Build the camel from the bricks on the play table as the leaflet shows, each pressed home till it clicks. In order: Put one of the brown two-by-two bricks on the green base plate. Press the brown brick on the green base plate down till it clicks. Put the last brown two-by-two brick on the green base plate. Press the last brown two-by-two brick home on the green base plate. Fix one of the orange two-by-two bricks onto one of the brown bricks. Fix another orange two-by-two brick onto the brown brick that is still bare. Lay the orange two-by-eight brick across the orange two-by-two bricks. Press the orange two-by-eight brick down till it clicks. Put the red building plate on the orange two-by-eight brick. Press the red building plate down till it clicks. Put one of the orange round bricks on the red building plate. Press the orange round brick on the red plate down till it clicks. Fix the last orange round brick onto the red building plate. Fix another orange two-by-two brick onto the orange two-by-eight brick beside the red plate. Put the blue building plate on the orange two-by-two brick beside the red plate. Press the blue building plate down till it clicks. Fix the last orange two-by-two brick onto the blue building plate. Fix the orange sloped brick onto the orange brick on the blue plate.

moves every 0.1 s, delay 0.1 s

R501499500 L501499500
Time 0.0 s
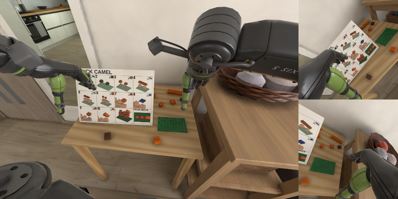C541 R529564326500600500538500592096t515488623i521606624m504606625r487607622l472604602e590524274 L444559317500600500463500407096t515512623i521394624m504394625r487393622l472396602e373535258 E522542

hold
Ri501500500r500489501l500498501
R501500499i502500500m501500500r500458494l502476507
Ri502500500m502500500r502437467l506446496
Rr503450448l507440468
Rl505463455
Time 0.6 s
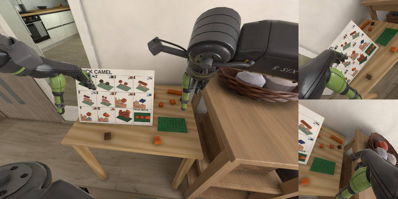C541 R529564326500600500539500592096t515488623i523605624m505606625r489549602l476561605e590524274 L444559317500600500462500407096t515512623i521394624m504394625r487393622l472396602e373535258 E522542

Rl501490465
Rl500500486
Rr500501495l500501494
R501500499500500501500
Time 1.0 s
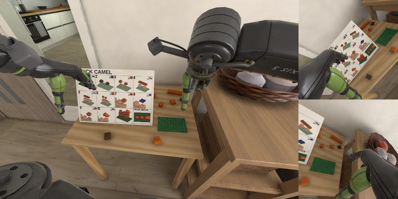C541 R529564326500600500539500592096t515488623i523606624m506606625r490539570l478538562e591524274 L444559317500600500462500407096t515512623i521394624m504394625r487393622l472396602e373535258 E522542

R498502498499500503500 L501499499
R495506496497501506500e501502500
R490511492495502511500e503502499
R486514489493504516500e506504498
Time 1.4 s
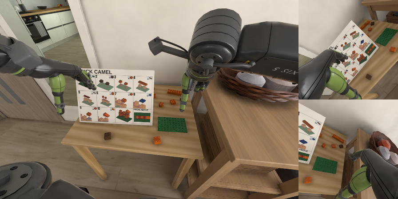C541 R527566325493600497539506592096t515488623i523606624m506606625r490540566l479539560e592525274 L444559317500600500462500407096t515512623i521394624m504394625r487393622l472396602e373535257 E522542

R482515485490505520500e508507498
R479516481487507523500e509509498
R475515477484511527500e511510497
R472511474480514530500e512511496
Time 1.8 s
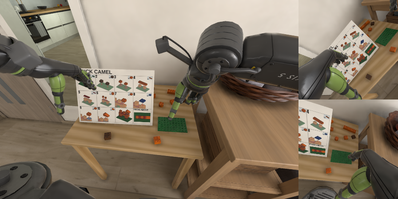C541 R517573317461591483542534584096t515488623i523606624m506606625r490540566l479539560e596529272 L444559317500600500462500407096t515512623i521394624m504394625r487393622l472396602e373535257 E522542

R471506472476517533500e513512495
R470500472472522535500e514514494
R471492474467526535500e515515493
R474485478462528535500e515516492
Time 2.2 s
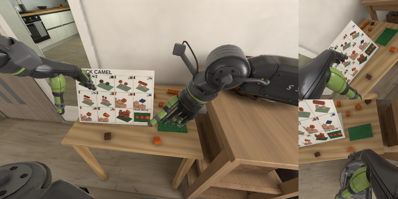C541 R501573305417550474533580550096t515488623i523606624m506606625r490540566l479539560e602534270 L444559317500600500462500407096t515512623i521394624m504394625r487393622l472396602e373536257 E522542

R479479486458531535500e516517491
R486477495453533533500e517519490
R494477504450534532500e515517489
R502480513446535531500e515519488
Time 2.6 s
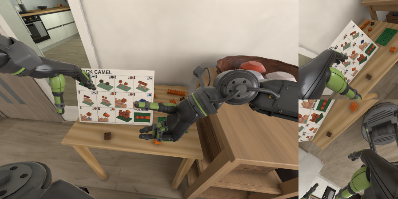C541 R492562301401493508492597479096t515488623i523606624m506606625r490540566l479539560e609541265 L444559317500600500462500407096t515512623i521394624m504394625r487393622l472396602e373536257 E522542

R510487520444534529500e514519488
R517496525443533528500e514519487
R523506528441534527500e513516486
R528517527442533525500
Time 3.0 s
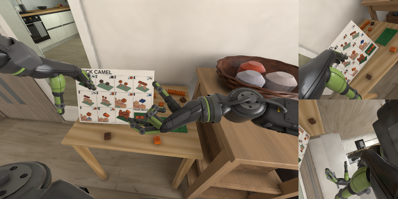C541 R498558313427488568434539436096t515488623i523606624m506606625r490540566l479539560e615548260 L444560317500600500462500407096t515512623i521394624m504394625r487393622l472396602e373536257 E522542

R531526522444531524500
R532532516447529522500
R531537510451528520500
R529539504455526518500
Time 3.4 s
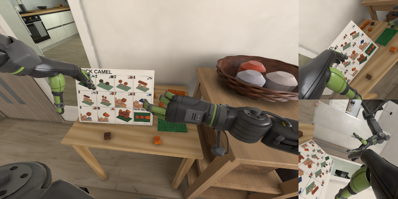C541 R512572323462537584409467474096t515488623i523606624m506606625r490540566l479539560e619554254 L444559317500600500462500407096t515512623i521394624m504394625r487393622l472396602e373536258 E522542

R527539498459524516500
R524537493463522513500
R520533490468519510500
R516528489474516508500
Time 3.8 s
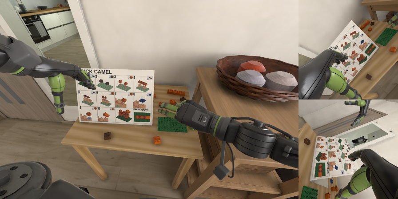C541 R523589321474573564419448527096t515488623i523606624m506606625r490540566l479539560e621557250 L444559317500600500462500407096t515512623i521394624m504394625r487393622l472396602e373536258 E522542

R513522490479513506500
R510516492485510504500
R506509494491506502500
R503503497496502501500
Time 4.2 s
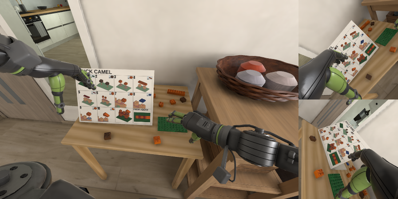C541 R529601316477588540434455560096t515488623i523606624m506606625r490540566l479539560e623560246 L444559317500600500462500407096t515512623i521394624m504394625r487393622l472396602e373536258 E522542

hold
hold
hold
hold
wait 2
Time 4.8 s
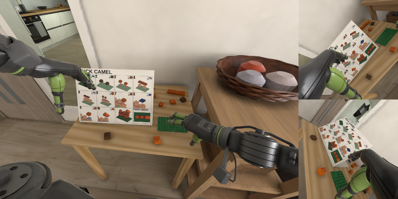C541 R529601315477589539434456561096t515488623i523606624m506606625r490540566l479539560e623559246 L444559317500600500462500407096t515512623i521394624m504394625r487393622l472396602e373536258 E522542

R501499500
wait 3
R501498500 L501498500
R501494500e500493501 L501493500e500493500
R501488500e500487501 L501488500e500487499
R500483500e500483501 L501483500e500483500
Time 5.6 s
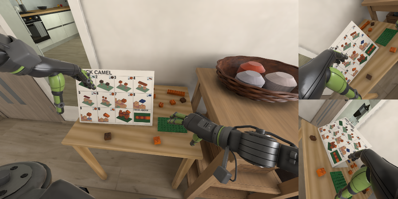C541 R529601315477589539434456561096t515488623i523606624m506606625r490540566l479539560e623560246 L444559317500600500462500407096t515512623i521394624m504394625r487393622l472396602e373536258 E522542

R500479499e500480501 L501479500e500480501
R501474499e500475500 L501473500e500477501
R501474500e500475500 L501473500e501477502
R501477500e500478500 L501477499e500479501
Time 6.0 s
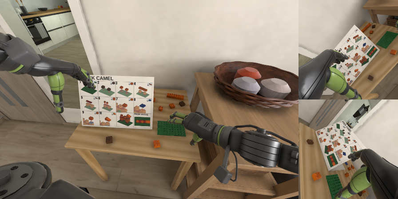C541 R529599315477589539434456561096t515488623i523606624m506606625r490540566l479539560e623558246 L444557317500600500462500407096t515512623i521394624m504394625r487393622l472396602e373535258 E522542

R501479500e500480500 L501479499e500480500
R501479500e500480500 L501479500e500479500
R501479500e500479500 L501479500e500479500
R501478500e500478500 L501478500e500479500
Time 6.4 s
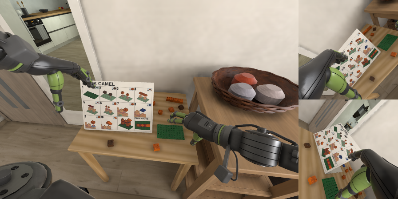C541 R529599315477589539434456561096t515488623i523606624m506606625r490540566l479539560e623558246 L444558317500600500462500407096t515512623i521394624m504394625r487393622l472396602e373535258 E522542

R501480499e500480500 L501479499e500480500
R501480499e500481500 L501480499e500480500
R501479499e500480500 L501479499e500480500
R501480500e500480501 L501479500e500480500
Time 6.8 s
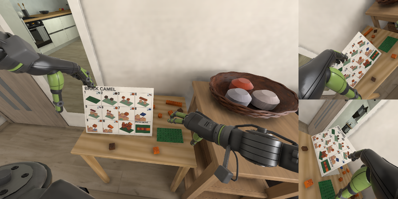C541 R529599315477589539434456561096t515488623i523606624m506606625r490540566l479539560e623558246 L444557317500600500462500407096t515512623i521394624m504394625r487393622l472396602e373535258 E522542

R500480500e500481501 L501480500e500481500
R500482499e500483501 L501482499e500482499
R501483499e500483500 L500482499e500483500
R501481499e500482500 L500481499e500482500
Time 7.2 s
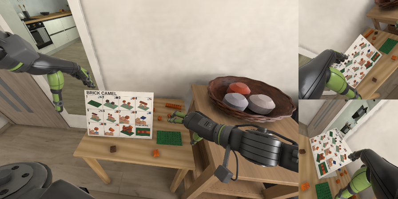C541 R529599315477589539434456561096t515488623i523606624m506606625r490540566l479539560e623558246 L444557317500600500462500407096t515512623i521394624m504394625r487393622l472396602e373535258 E522542

R501480499e500481500 L501481499e500481500
R501483499e500483501 L501482499e500481499
R501487499e500486501 L501486499e499482498
R500492499 L501492499e499489498
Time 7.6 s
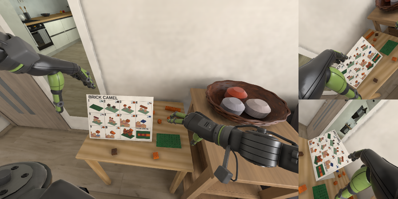C541 R529601315477589539434456561096t515488623i523606624m506606625r490540566l479539560e623559246 L444559317500600500462500407096t515512623i521394624m504394625r487393622l472396602e373535257 E522542

L501496499
hold
hold
hold
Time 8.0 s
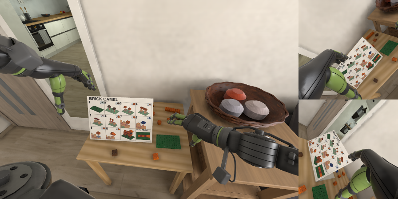C541 R529601315477589539434456561096t515488623i523606624m506606625r490540566l479539560e623559246 L444560317500600500463500407096t515512623i521394624m504394625r487393622l472396602e372535257 E522542

hold
B501502501
B504509506
B509519514
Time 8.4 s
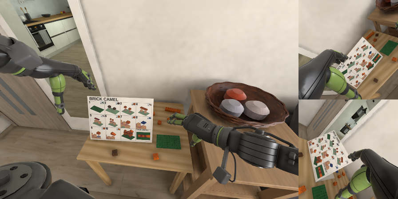C541 R529601316477589539434456561096t515488623i523606624m506606625r490540566l479539560e622559247 L444559317500600500462500407096t515512623i521394624m504394625r487393622l472396602e371536258 E522542

B514530521
B518540528
B521548533
B523554537
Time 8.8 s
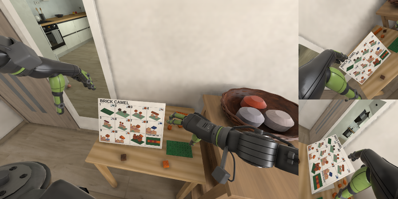C541 R528601316477589539434456561096t515488623i523606624m506606625r490540566l479539560e621559247 L443559317500600500463500407096t515512623i521394624m504394625r487393622l472396602e371536257 E522542

R500499500 B524556538
B523555537
B522552536
B520546532
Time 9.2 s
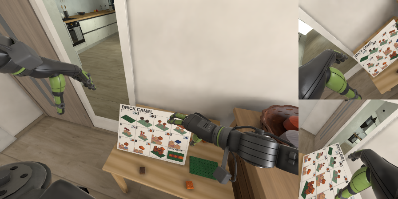C542 R529601315477589539434456561096t515488623i523606624m506606625r490540566l479539560e623559245 L444560317500600500462500407096t515512623i521394624m504394625r487393622l472396602e373535256 E522542

B517539527
B513529520
B508518513
B504508506
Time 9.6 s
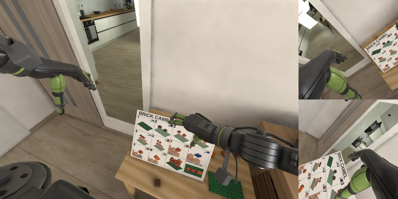C542 R530601314477589539434457561096t515488623i523606624m506606625r490540566l479539560e625559244 L445560316500600500463500407096t515512623i521394624m504394625r487393622l472396602e374535256 E522542

hold
hold
hold
hold
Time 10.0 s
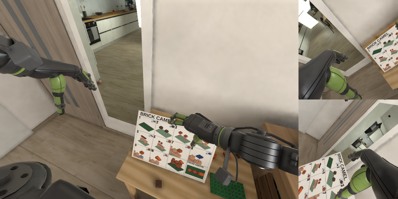C541 R529601315477589539434456561096t515488623i523606624m506606625r490540566l479539560e623559246 L444559317500600500462500407096t515512623i521394624m504394625r487393622l472396602e372535258 E522542

hold
hold
hold
hold
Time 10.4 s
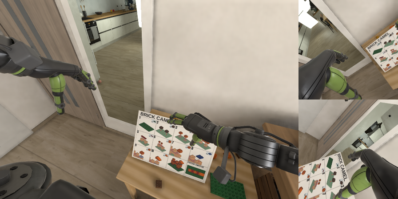C541 R529601315477589539434456561096t515488623i523606624m506606625r490540566l479539560e623559246 L444560317500600500462500407096t515512623i521394624m504394625r487393622l472396602e373536257 E522542

E498501
E482506
E454515
E419527
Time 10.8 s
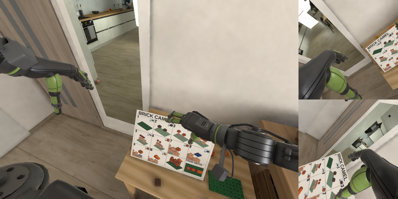C543 R523601317474589537430456557096t515488623i523606624m506606625r490540566l479539560e621559255 L438559313500600500469500405096t515512623i521394624m504394625r487393622l472396602e371535249 E518543

E391537
E375542
E376541
E392536
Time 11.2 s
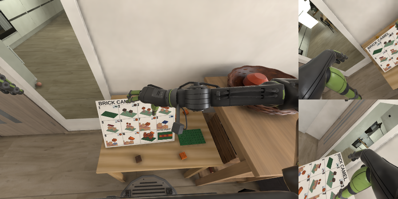C552 R478597321459589520412456516096t515488623i523606624m506606625r490540566l479539560e594555313 L405556276500600500519500402096t515512623i521394624m504394625r487393622l472396602e377532187 E490553

E422526
hold
hold
hold
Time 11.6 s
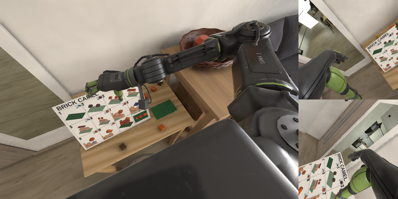C557 R455596313456589509410456492096t515488623i523606624m506606625r490540566l479539560e569554336 L397554251500600500544500410096t515512623i521394624m504394625r487393622l472396602e393530158 E474558

hold
hold
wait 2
R501516494499506497500t500510501i500486501m500489500
R501533489498511494500t500512501i500485501m500488500
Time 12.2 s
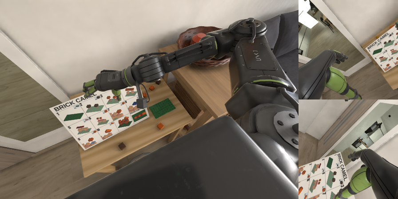C558 R454596313456589509410457493096t515488623i523605624m506606625r490540566l479539560e567557337 L396554251500600500544500410096t515512623i521394624m504394625r487393622l472396602e394530157 E474558

R500540486497514492500t500514501i501487500m500488500
R500543485497516492500t500512500i501489500m500488500e473537499
R501545484497517492500t500512500i500490500m500488500e471539495
R501546484496517491500t500505500i500495500m500490500e471541491
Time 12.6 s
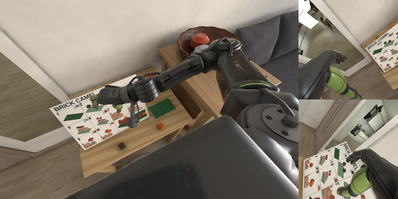C558 R455616307470595513406468515066t515506624i524585625m506588625r490540566l479539560e556574336 L396554250500600500544500410096t515512623i521394624m504394625r487393622l472396602e394530157 E474558

R501545485495516492500t500504500i500497500e473539488
R501546485495516492500t500501500i500499500m501500500e475538485
R502546484495516492500t500511499i499494499m500496499r500500498l500500499e477536482
R502545483494516493500t500503500i500499500m500499500r500500499l501500500e480534479
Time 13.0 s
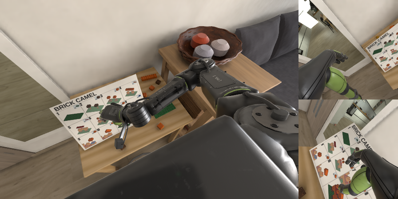C558 R455637300486598511410483541055t515511624i524581625m506582625r490540566l479539560e545591330 L396554251500600500544500410096t515512623i521394624m504394625r487393622l472396602e394530158 E474558

R504543479494516494500t501510499i500495500m500494499r500500499l500500499e483535477
R506541475494516495500t500497500i500502500m500501500r500500501l500500501e485534474
R508539474495516496500i500502500e488532472
R508536476496514496500e492527473
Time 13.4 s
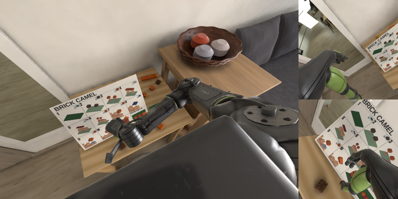C558 R458656290496600503422495563046t515517624i523578625m506579625r490540566l479539559e539606318 L397554251500600500544500410096t515512623i521394624m504394625r487393622l472396602e394530158 E474558

R506531483497509497500e496519479
R503525491499504499500e499512487
R502513497
hold
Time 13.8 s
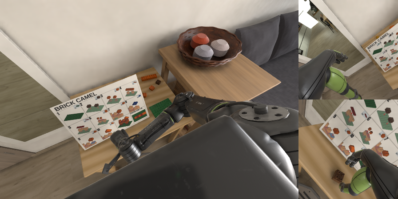C558 R460669284500600500430500571052t515514624i524580625m506580625r490540566l478539560e538612312 L397554251500600500544500410096t515512623i521394624m504394625r487393622l472396602e394530158 E474558

hold
hold
R501510502t500505500i500495500m500496500
R501521502499501500500
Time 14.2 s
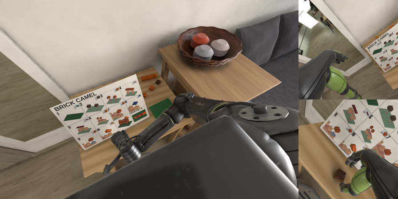C558 R460671284500600501430500571050t515514624i524579625m506580625r490540566l478539560e539612312 L397554251500600500544500410096t515512623i521394624m504394625r487393622l472396602e394530158 E474558

R501521501t500505500i500495500m500496500
R501515501t500504500i500495500m500496500
R501509500t500504500i500495500m500496500
Ri500495500m500496500
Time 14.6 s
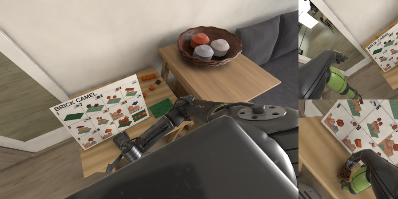C558 R460679285500600500431500572038t515520624i524572625m506574625r490540566l478539560e539614309 L397554251500600500544500410096t515512623i521394624m504394625r487393622l472396602e394530158 E474558

Rt500503500i500495500m500496500
Rt500503500i500495500m500496500
Rt500504500i500495500m500496500
Rt500499500i500499500m500496500
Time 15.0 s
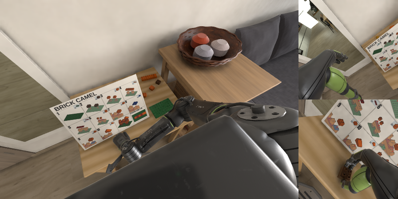C558 R460679284500600500430500572030t515523624i524567626m506569625r490540566l478539560e539614309 L397554251500600500544500410096t515512623i521394624m504394625r487393622l472396602e394530158 E474558

Rm500496500
R501498500i500501500m500496500
R501494500t500505500i500497500m500499500l500500499e497497503
R501489501t501516497i499493498m500496498r500500498l500500498
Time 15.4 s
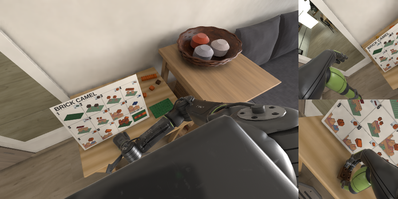C558 R460678284500600500431500572030t515521624i524567626m506566625r490540566l478539560e539613310 L397554251500600500544500410096t515512623i521394624m504394625r487393622l472396602e394530158 E474558

R500484500t502524494i499489497m500492497r500500497l501500497
R501481500t502524493i498488496m500490496r500500497
R501487500t502524493i498487496m500488496r500500497l501501497
Rr500500497
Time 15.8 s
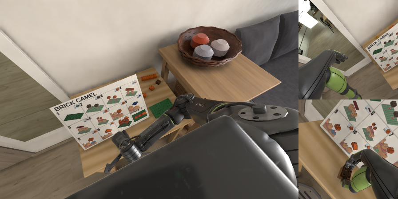C558 R460671284500600500431500572026t515525624i523565625m507566625r490540563l479540557e539612312 L397554251500600500544500410096t515512623i521394624m504394625r487393622l472396602e394530158 E474558

Rr500500497l500500498
Rr500500497l500500498
R503498502
R514497511500502500500r500501497l500501498
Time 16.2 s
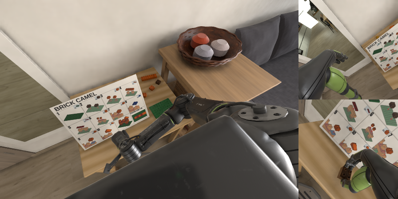C558 R460671284500600500431500572026t515524624i523565625m507566625r490540559l479540554e539612312 L397554251500600500544500410096t515512623i521394624m504394625r487393622l472396602e394530158 E474558

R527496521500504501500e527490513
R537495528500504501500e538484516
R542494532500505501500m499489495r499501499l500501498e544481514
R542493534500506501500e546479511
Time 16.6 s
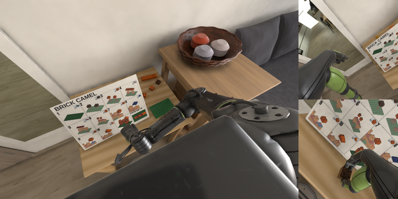C558 R475669296499600500435499576026t515524624i523565625m507566625r490541557l478541552e555606318 L397554251500600500544500410096t515512623i521394624m504394625r487393622l472396602e394530158 E474558

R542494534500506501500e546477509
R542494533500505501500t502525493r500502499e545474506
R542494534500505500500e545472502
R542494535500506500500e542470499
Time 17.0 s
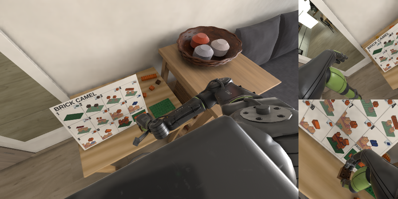C558 R491666309497600500441499581026t515524624i523565625m507565625r490543556l478542551e570597320 L396554251500600500544500410096t515512623i521394624m504394625r487393622l472396602e393530158 E474558

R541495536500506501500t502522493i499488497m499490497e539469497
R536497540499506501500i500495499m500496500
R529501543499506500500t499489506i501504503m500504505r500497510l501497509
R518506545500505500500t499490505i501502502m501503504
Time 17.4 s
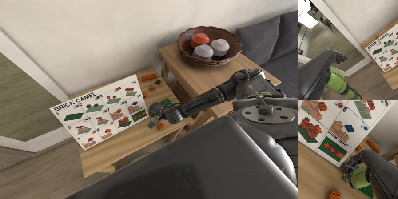C558 R508665329497600499450499587000t516543620i523555624m506555622r490542558l479541553e589582319 L396554251500600500544500410096t515512623i521394624m504394625r487393622l472396602e393530158 E474558

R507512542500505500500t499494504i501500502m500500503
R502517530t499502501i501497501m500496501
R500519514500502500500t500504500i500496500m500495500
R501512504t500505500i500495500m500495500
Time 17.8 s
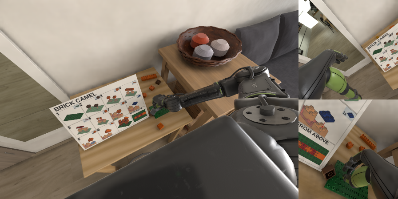C558 R510671341497600499454499589002t515538624i524555626m506554626r490540566l479539560e589582320 L396554250500600500544500410096t515512623i521394624m504394625r487393622l472396602e393530157 E474558

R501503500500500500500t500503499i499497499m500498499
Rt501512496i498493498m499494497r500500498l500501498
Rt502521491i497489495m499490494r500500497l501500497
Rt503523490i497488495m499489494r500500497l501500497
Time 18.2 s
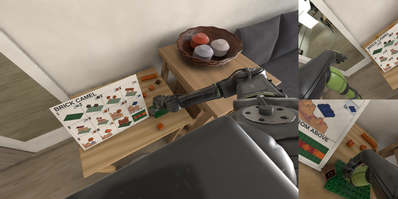C558 R510673342497600499454499589000t515544623i523551625m506550624r490540564l479539558e587584320 L396554251500600500544500410096t515512623i521394624m504394625r487393622l472396602e393530158 E474558

Rr500500497l501500497
R500495500t502516493i498493497m500494497l500501499e499495503
R500487500t501497499i501507500m501508500r500500501l500500501
R500480499501503500500t500476502i502524502m501523502
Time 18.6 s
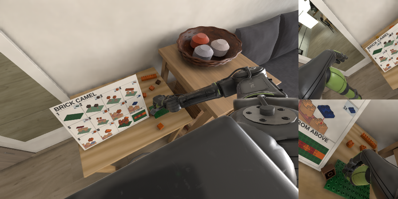C558 R510671342496600499454499589000t515545623i523552625m505551624r490540562l479540556e588582320 L396554251500600500544500410096t515512623i521394624m504394625r487393622l472396602e393530157 E474558

R499478495502508500500t500472502i501526501m501526502r500500502l500499503
R497480492504513501500t500474502i499521500m501522501r500500502
R496485490505515501500t500486500r500500502
R495489490505516500500r500500502l500500501
